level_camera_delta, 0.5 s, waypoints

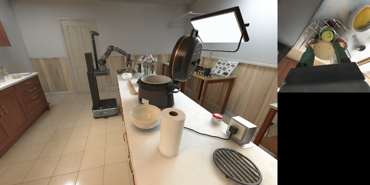R -179 398 2078, 0 100 1, 91 0 -42, 60. Base. Camera 545, 0 40 92, 100 1 0

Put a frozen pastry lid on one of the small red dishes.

R532531423500483499498 B500500500
